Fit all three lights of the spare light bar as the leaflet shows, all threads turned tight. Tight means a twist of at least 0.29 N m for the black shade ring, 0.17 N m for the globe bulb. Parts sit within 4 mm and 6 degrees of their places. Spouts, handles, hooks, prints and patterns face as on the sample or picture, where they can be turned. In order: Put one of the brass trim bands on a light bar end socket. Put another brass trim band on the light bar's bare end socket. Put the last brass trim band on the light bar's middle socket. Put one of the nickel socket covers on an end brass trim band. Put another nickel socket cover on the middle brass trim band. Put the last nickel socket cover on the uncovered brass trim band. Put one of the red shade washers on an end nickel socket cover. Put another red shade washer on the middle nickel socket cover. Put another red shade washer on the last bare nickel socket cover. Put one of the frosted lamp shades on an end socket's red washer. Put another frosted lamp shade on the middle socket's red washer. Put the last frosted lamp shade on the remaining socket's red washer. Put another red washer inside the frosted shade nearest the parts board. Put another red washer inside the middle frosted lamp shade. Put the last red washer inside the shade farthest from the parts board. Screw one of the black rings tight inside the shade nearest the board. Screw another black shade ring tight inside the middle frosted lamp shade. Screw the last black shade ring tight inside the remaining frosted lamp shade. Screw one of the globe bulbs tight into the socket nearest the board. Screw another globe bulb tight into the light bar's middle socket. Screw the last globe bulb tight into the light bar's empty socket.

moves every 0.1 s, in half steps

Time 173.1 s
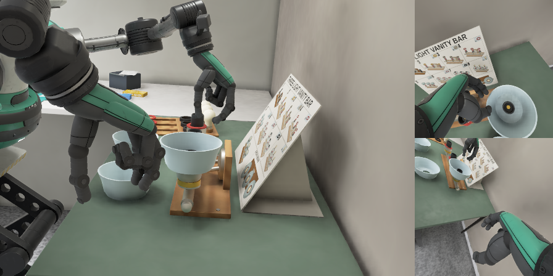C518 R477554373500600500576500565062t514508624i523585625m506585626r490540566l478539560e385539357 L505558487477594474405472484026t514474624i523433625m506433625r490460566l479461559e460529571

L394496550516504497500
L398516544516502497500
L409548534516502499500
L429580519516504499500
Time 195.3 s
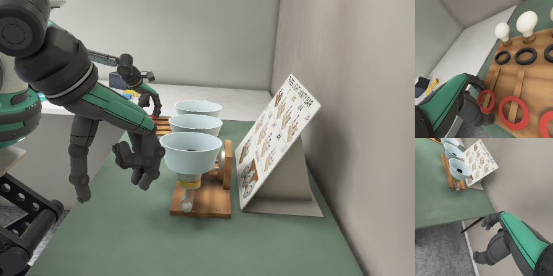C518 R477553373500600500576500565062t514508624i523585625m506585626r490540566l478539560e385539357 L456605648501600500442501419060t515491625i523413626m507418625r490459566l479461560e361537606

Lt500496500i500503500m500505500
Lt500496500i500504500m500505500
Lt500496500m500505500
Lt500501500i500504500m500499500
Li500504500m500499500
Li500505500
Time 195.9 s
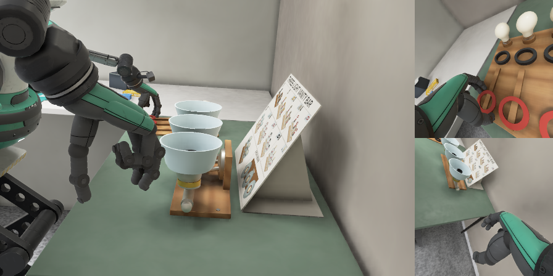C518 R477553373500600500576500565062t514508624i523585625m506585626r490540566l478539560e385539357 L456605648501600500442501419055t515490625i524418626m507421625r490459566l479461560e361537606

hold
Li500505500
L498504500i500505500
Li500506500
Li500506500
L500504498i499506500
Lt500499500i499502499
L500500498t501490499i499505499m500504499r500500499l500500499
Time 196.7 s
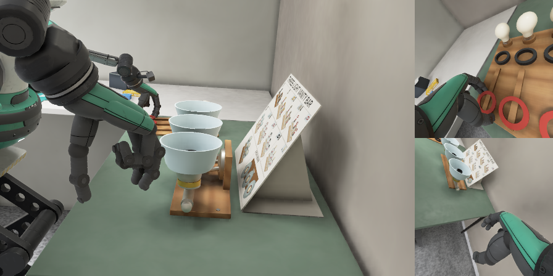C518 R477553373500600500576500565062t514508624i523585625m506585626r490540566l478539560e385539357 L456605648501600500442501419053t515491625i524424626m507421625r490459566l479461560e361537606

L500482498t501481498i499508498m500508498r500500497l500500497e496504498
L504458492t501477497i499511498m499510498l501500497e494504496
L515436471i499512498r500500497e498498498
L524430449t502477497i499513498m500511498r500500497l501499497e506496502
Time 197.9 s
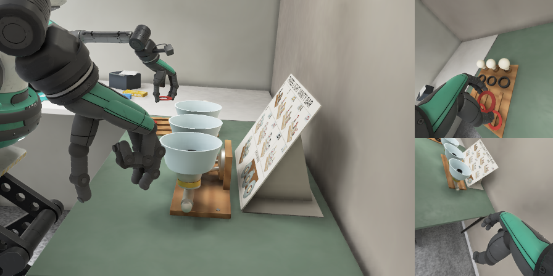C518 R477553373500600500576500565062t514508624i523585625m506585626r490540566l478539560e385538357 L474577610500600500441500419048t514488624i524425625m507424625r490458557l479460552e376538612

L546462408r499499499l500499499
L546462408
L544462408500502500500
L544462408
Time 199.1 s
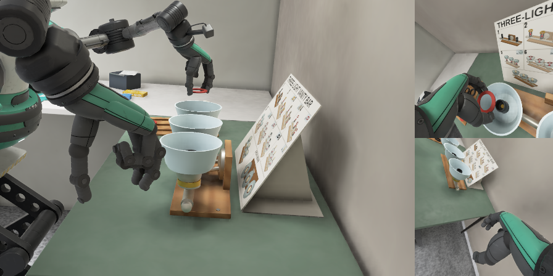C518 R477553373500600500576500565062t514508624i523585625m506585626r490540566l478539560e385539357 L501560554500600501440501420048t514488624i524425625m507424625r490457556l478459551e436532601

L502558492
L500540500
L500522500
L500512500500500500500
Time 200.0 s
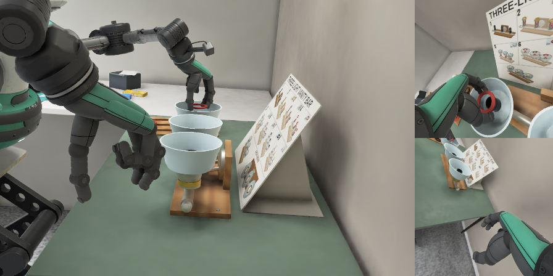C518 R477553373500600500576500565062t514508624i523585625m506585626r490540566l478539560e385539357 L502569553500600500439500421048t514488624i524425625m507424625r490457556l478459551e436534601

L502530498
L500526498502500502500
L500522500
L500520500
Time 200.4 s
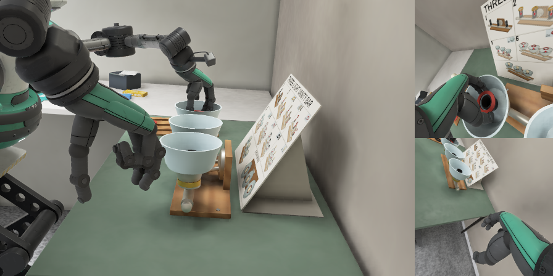C518 R477553373500600500576500565062t514508624i523585625m506585626r490540566l478539560e385539357 L502575553498600503439501421048t514488624i524425625m507424625r490457556l478459551e437536600

L498518500504500498500
L498516498506500496500
L498518498508500494500
L498516498508500494500t503477496m499511497
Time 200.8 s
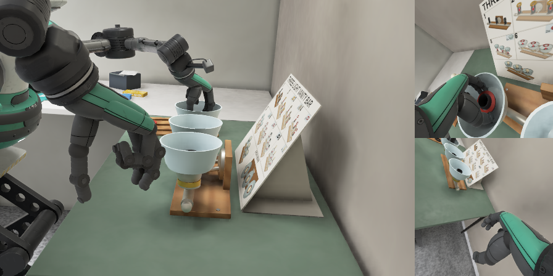C518 R477553373500600500576500565062t514508624i523585625m506585626r490540566l478539560e385539357 L502578553500600506439505421048t514488624i524425625m507424625r490457556l478459551e437537600

L498512500
hold
hold
L500502500t501488499i499506499m500505499
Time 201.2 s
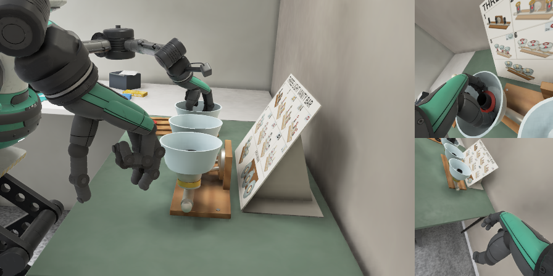C518 R477553373500600500576500565062t514508624i523585625m506585626r490540566l478539560e385539357 L502579553502600508439507421048t515488624i524425626m506424625r490457556l478459551e438537600

Lt499500500i500501500m501500500
Lt500501500i500499500m500499500
Lt500501500i500499500m500498500
Lt500501500i500498500m500498500
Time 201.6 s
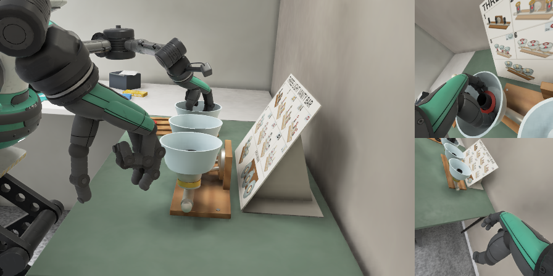C518 R477553373500600500576500565062t514508624i523585625m506585626r490540566l478539560e385539357 L502579553502600508439507421052t515490624i524423626m506422625r490457556l478459551e438537600

Lt500502500i500497500m500497500
Lt500504500i500493500m500494500r500501502l500501501
Lm500494500r500502506l501502505
Lm500494500r500500505
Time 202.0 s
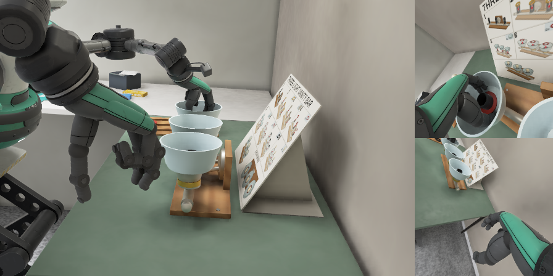C518 R477553373500600500576500565062t514508624i523585625m506585626r490540566l478539560e385539357 L502579553502600508439507421059t515491624i524417626m506419625r490459559l478460553e438537600

Li499499500r500500503l500501503
Lr500500502l500500502
Lm500494500r500500502
L500488502t500510500i500494500m500487500r500500502l501500502
L500462502t501514499i500492500m500483499r500500502
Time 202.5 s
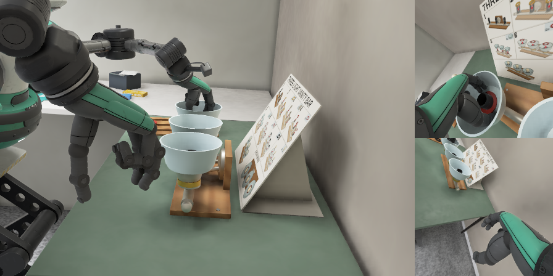C518 R477553373500600500576500565062t514508624i523585625m506585626r490540566l478539560e385539357 L502578553501600508439507421062t515492625i523414626m506417625r490459563l478461558e438537600

L496434512t501515499m500482499l500500502e490470504
L487414527498500500500t501512498m500486498
L472424551t500506499m500495500r500501501l500500501
L457456578498498500500t500495501m500504501
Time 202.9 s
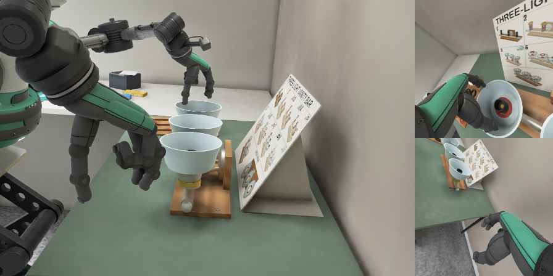C518 R477553373500600500576500565062t514508624i523585625m506585626r490540566l478539560e385538357 L499562558502600507439507421088t516507623i523408626m506399624r490459565l478461559e433532603

L448494594498498500500t500492501m500508501r500501501
L446522598496498502500m500507501
L446538596m500504500
L446542594t499499500
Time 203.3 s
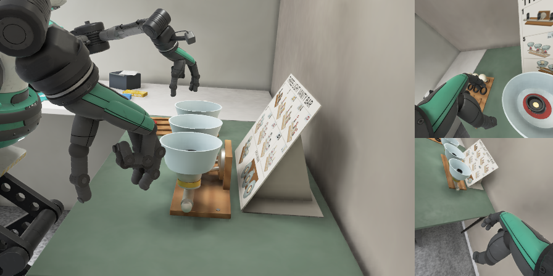C518 R477553373500600500576500565062t514508624i523585625m506585626r490540566l478539560e385538357 L488565578501600505440504420076t516499624i523408626m506407625r490460566l478461560e411537612

L446542594498498500500
L446544596e382526507
L446544596498498500500
L448542596
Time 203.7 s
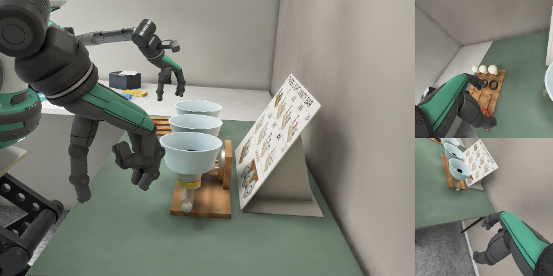C518 R477553373500600500576500565062t514508624i523585625m506585626r490540566l478539560e385539357 L477573598501600503441503419076t515499624i523408626m506408625r490460566l478461560e386542613

L448542596498498500500
L446542594498498500500
L446544594498498500500e421514471
L448544594498498500500e433516471
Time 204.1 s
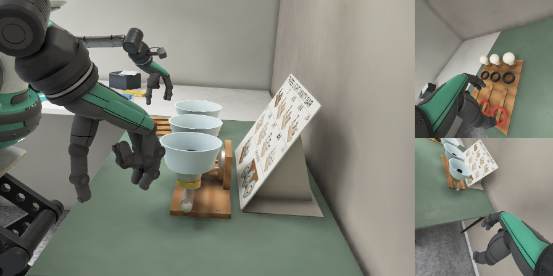C518 R477553373500600500576500565062t514508624i523585625m506585626r490540566l478539560e385539357 L466582618500600502442502419076t515499624i523408626m506408625r490460566l478461560e366544608

L455554582e447510474
L464566563498500502500e463506481
L479562537
L491548516500498500500
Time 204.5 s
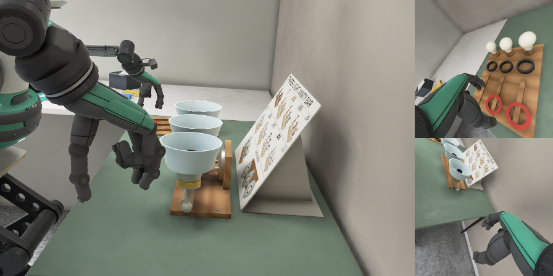C518 R477553373500600500576500565062t514508624i523585625m506585626r490540566l478539560e385539357 L459593631500600500442500419076t515499624i523408626m506408625r490460566l478461560e358546604

L496532502
L500516500
L500508500
L500504500
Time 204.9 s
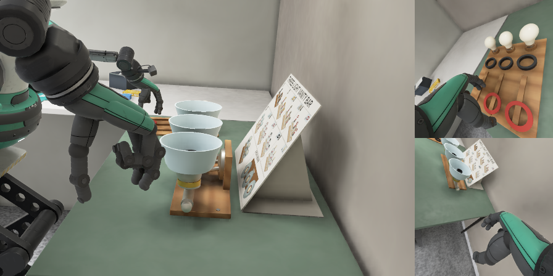C518 R477553373500600500576500565062t514508624i523585625m506585626r490540566l478539560e385539357 L458598632500600500443500418076t515499624i523408626m506408625r490460566l478461560e358545604

hold
hold
L500518498t500497500i500502500m500504500
L500534498t500496500i500504500m500505500
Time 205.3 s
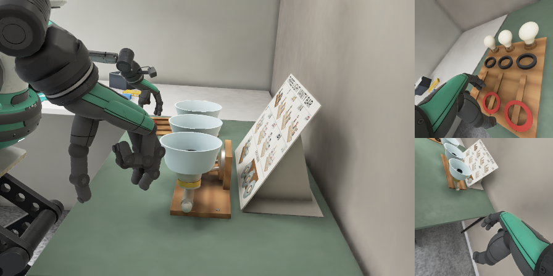C518 R477553373500600500576500565062t514508624i523585625m506585626r490540566l478539560e385539357 L458600631500600500443500418073t515497624i523409626m506410625r490460566l478461560e358545604

L500540498t500496500m500505500
L500534498t500496500i500504500m500505500
L500522500t500496500i500504500m500505500
Lt500496500i500504500m500505500
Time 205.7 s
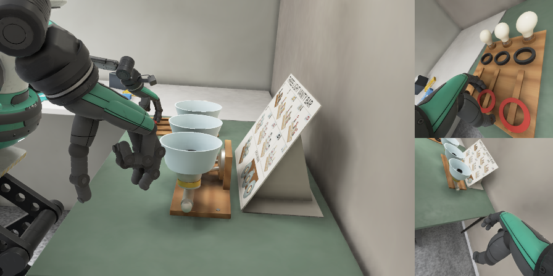C518 R477553373500600500576500565062t514508624i523585625m506585626r490540566l478539560e385539357 L458605631500600500443500418062t515492624i523414626m506416625r490460566l478461560e359545605

Lt500496500i500504500m500505500
Lt500496500i500504500m500505500
Lt500496500i500504500m500505500
Lt500496500i500504500m500505500
Lt500501500i500505500m500499500
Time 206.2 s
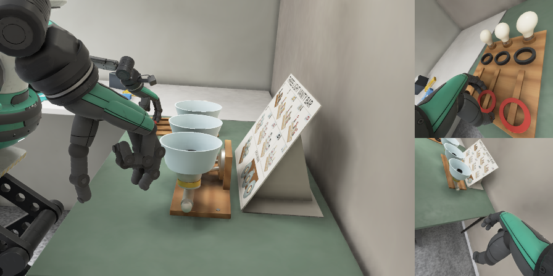C518 R477553373500600500576500565062t514508624i523585625m506585626r490540566l478539560e385539357 L458605631500600500443500418054t515489625i523418626m506422625r490460566l478461560e359545605

Li500505500m500499500
Li500505500
Li500505500
Li500506500
Lt500498500i500501500m500501500
L500506500t501489499i500504499m500505499r500500499l501500499
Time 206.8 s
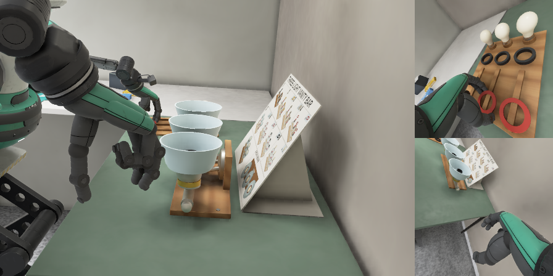C518 R477553373500600500576500565062t514508624i523585625m506585626r490540566l478539560e385539357 L458605631500600500443500418053t515490624i524423626m506421625r490460566l478461560e359545605

Lt501481498i499507498m500508498r500500497l501500497
Lt501477497i499511498m500510498
Lt501479497r500500497l501500497
Lt501478496i499513498m500511497r500500497
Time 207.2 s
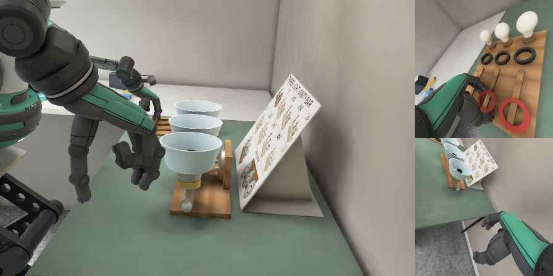C518 R477553373500600500576500565062t514508624i523585625m506585626r490540566l478539560e385539357 L458605631500600500443500418049t515487624i524423625m506423625r490460562l479461556e359545605

L500500500l500500498
L500482500r500500497l500500498e498506498
L500454500e494506496
L502422498r500499497l500499498e498500498
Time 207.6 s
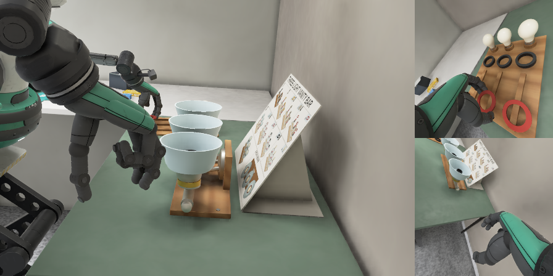C518 R477553373500600500576500565062t514508624i523585625m506585626r490540566l478539560e385538357 L458599631500600500443500418048t515487624i524424625m506423625r490460559l479461554e358546604

L506404494e502500502
L515396483500502500500
L527400469t502477496r500499499l500499499
L540418450
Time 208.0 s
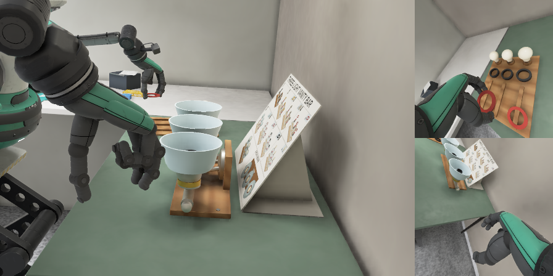C518 R477553373500600500576500565062t514508624i523585625m506585626r490540566l478539560e385539357 L462577627500600500442500418048t515487624i524424625m506423625r490459557l478459552e361545606

L550440438
L552464438r500499499l500499499
L546482442
L546488436
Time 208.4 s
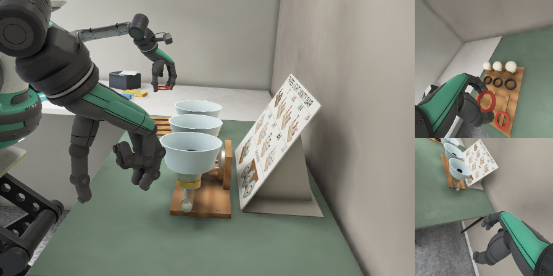C518 R477553373500600500576500565062t514508624i523585625m506585626r490540566l478539560e385539357 L472570614500600500442500418048t515487624i524424625m506423625r490458556l478458551e374542611

L551490424
L552488410
L548486402
L542484396t503478496r499499499
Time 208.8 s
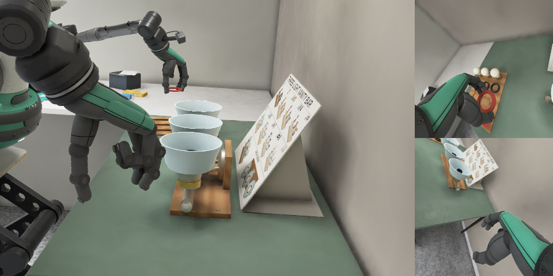C518 R477553373500600500576500565062t514508624i523585625m506585626r490540566l478539560e385539357 L482567595500600500442500418048t515487624i524424625m506423625r490458556l478458551e391539614

L536484394
L530484393
L526484393498502500500e601480482
L522484391
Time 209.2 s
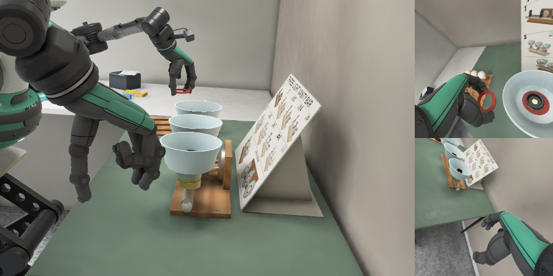C518 R477553373500600500576500565062t514508624i523585625m506585626r490540566l478539560e385539357 L488563573500600500442500419048t516487624i524424625m506423625r490457556l478458551e412537612

L522482393
L522484391e600464452
L524484391e592446444
L524482391e584436437
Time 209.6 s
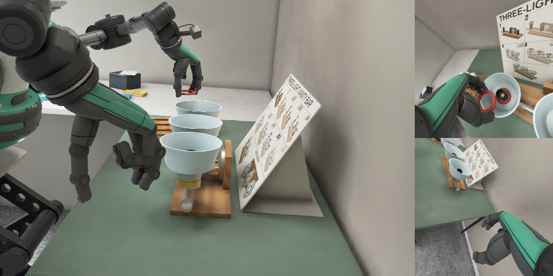C518 R477553373500600500576500565062t514508624i523585625m506585626r490540566l478539560e385539357 L493559553500600500442500419048t516487624i524424625m506423625r490457556l478458551e432529602

Re500494502 L522482391e575438429
L520482391e567436419
Re504506500 L522488393e555432416
L522498393e542426408
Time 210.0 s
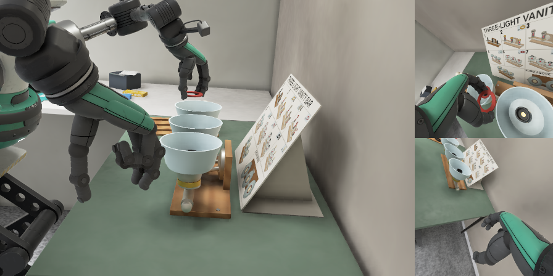C518 R477553373500600500576500565062t514508624i523585625m506585626r490540566l478539560e385538357 L498555527500600500442500419048t516487624i524424625m506423625r490457556l478458551e446516586

L520518399e532434409
L515544425e521452427
L508562456e512472451
L503558482e507490476
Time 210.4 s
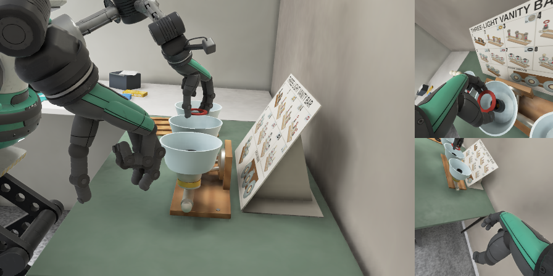C518 R477553373500600500576500565062t514508624i523585625m506585626r490540566l478539560e385539357 L501565513500600500442500419048t516487624i524424625m506423625r490457556l478458551e452506571

L500542496
L500522500t500478497m500510498
L498512500
L498506500
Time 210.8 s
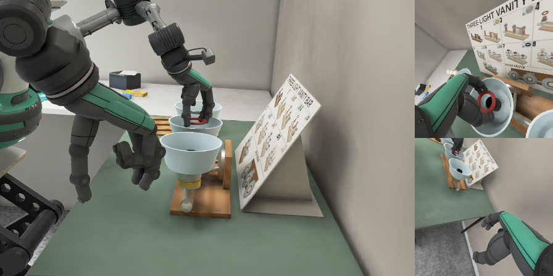C518 R477553373500600500576500565062t514508624i523585625m506585626r490540566l478539560e385539357 L501569513500600500441500419049t515487624i524424625m506423625r490457556l478458551e453507570

hold
hold
hold
L500512502t503477496i498512498
L500522502
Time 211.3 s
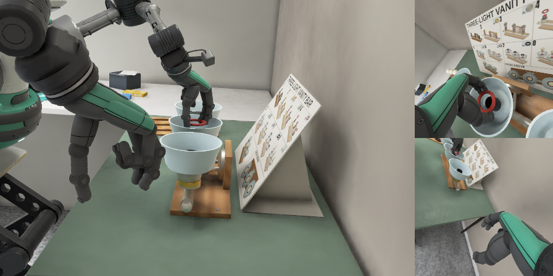C518 R477553373500600500576500565062t514508624i523585625m506585626r490540566l478539560e385539357 L501570513500600500441500419049t515487624i524424625m506423625r490457556l478458551e453507570

L500528500
L500526500
L500522500
L500518500502500500500
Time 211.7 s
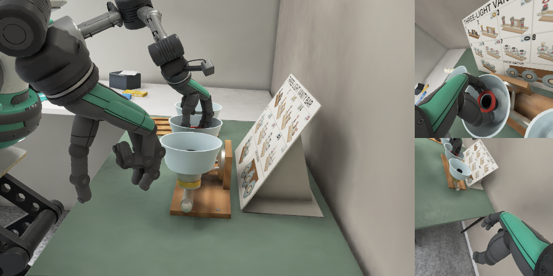C518 R477553373500600500576500565062t514508624i523585625m506585626r490540566l478539560e385539357 L501575513500600500441500419049t516487624i524424625m506423625r490457556l478458551e454509570

L498518498504500498500
L498518498506500496500
L498516498508500494500
L498514500508500496500
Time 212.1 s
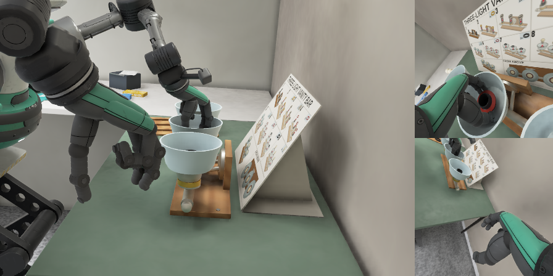C518 R477553373500600500576500565062t514508624i523585625m506585626r490540566l478539560e385539357 L501578513503600504441506419049t516487624i524424625m506423625r490457556l478458551e455510568

L500510500
hold
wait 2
Lt500488499i499506499m500505499
L498500500t499500500i500501500m500501500
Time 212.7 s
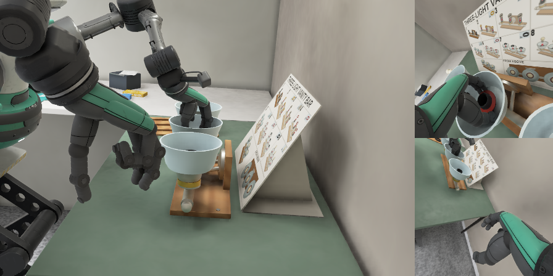C518 R477553373500600500576500565062t514508624i523585625m506585626r490540566l478539560e385539357 L501579513504600506442507419049t516487624i524424625m506423625r490457556l478458551e456510567

Lt500501500i500499500m500499500
Lt500501500i500498500m500498500
Lt501501500i500498500m500497500
Lt500502500i500497500m500497500
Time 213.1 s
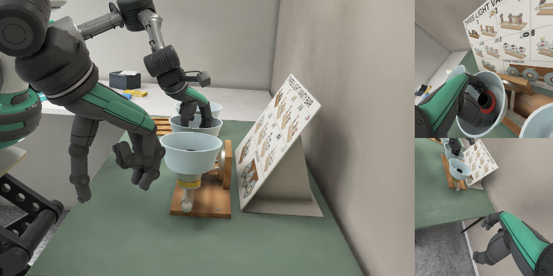C518 R477553373500600500576500565062t514508624i523585625m506585626r490540566l478539560e385539357 L501578513504600505441507419054t515490624i524422625m506421625r490457556l478458551e456510567

Lt500503500i500497500m500496500
Lt500502500i500497500
L500498500i500496500m500495500r500500501l500500501
L500478500500504500500t500505500i500491500m500489500r500502504l501502503e490482500
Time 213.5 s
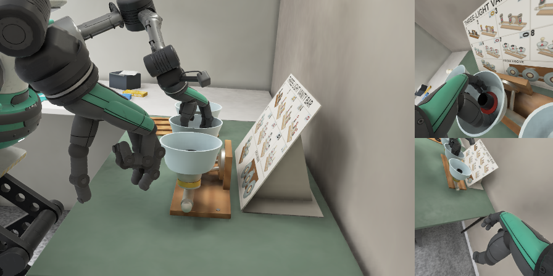C518 R477553373500600500576500565062t514508624i523585625m506585626r490540566l478539560e385539357 L501578513504600505441507419059t515492624i524418625m506418625r490457556l478458551e456510567

L500452504500508500500t500507500i500490500m500485500r500501503l501503504e480474513
L495428520500518500500m500486499r500502506l500501503e463468537
L486420541500530502500m499491499l500500502
L473442571500536502500m500498500r500500504l500500502
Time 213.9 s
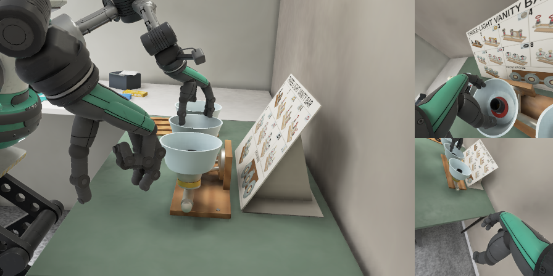C518 R477553373500600500576500565062t514508624i523585625m506585626r490540566l478539560e385539357 L500567515504600505434507425078t515499624i524408625m507404625r490460561l478460555e449504574

L462472596500536504500m500504501r500500502
L456494608500536504500m500505501r500500502l501500502e399544628
L456502610500536502500t500499500m500504500r500500502e387564619
L456504608500536502500l501500502e376584607
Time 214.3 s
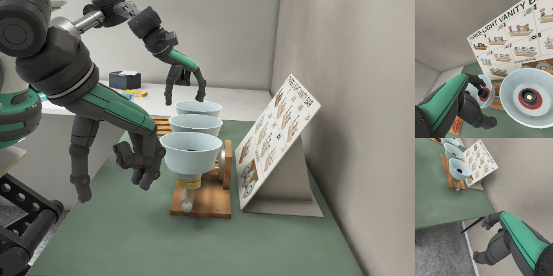C518 R477553373500600500576500565062t514508624i523585625m506585626r490540566l478539560e385539357 L491561538503600504415505448077t515499624i524408625m506407625r490460565l478460558e429513599

L456504606500536504500e373612591
L456504608500536504500
L456506612500536502500l500501501
L456504610500536502500
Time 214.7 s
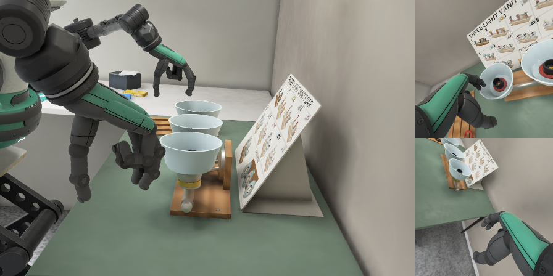C518 R477553373500600500576500565062t514508624i523585625m506585626r490540566l478539560e385539357 L482562560503600503404503472076t515498624i524408625m506407625r490460566l479461559e402538613

L456504610500538502500
L458504610500538502500
L458504610500536502500
L456504610500536502500
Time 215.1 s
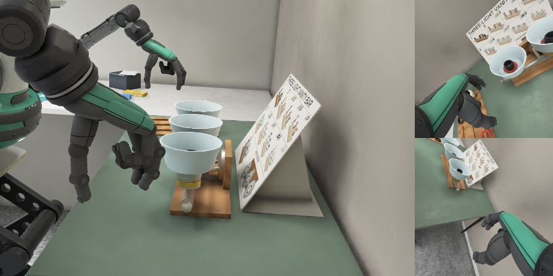C518 R477553373500600500576500565062t514508624i523585625m506585626r490540566l478539560e385539357 L473562582502600502400502498076t515498624i524408625m506407625r490460566l478461560e380558610

L456504610500538502500
L456506610502538502500e477524485
L458514606502536502500e486520489
L466542589500536502500e488520488
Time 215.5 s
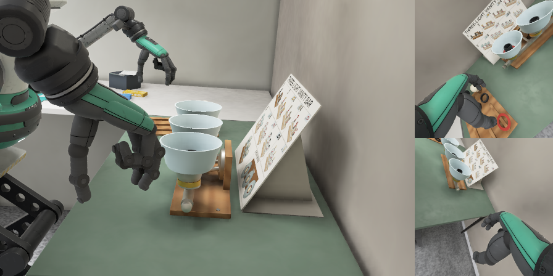C518 R477553373500600500576500565062t514508624i523585625m506585626r490540566l478539560e385539357 L464563605502600501403501524076t515498624i524408625m506407625r490460566l478461560e373565606

L475572567500538502500e486516489
L486600539500538502500e485518487
L495612514500536502500e487518486
L498608502500534502500e492514490
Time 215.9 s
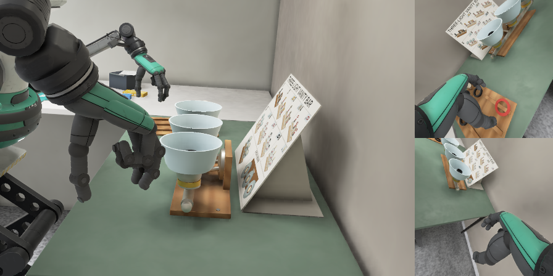C518 R477553373500600500576500565062t514508624i523585625m506585626r490540566l478539560e385539357 L461581614501600500413501549076t515498624i524408625m506407625r490460566l478461560e370569603

L498596500500528502500e496512494
L500568500502520500500
L500542498
L500522498500504500500
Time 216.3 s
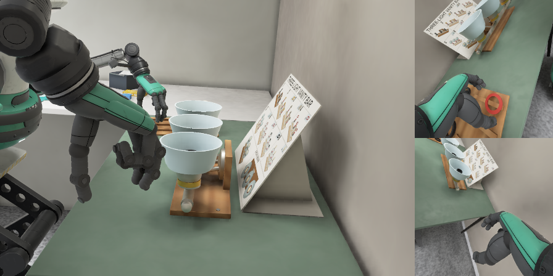C518 R477553373500600500576500565062t514508624i523585625m506585626r490540566l478539560e385539357 L460596614500600500421500561076t515498624i524408625m506407625r490460566l478461560e369571602

L498512500
L500506500
hold
hold
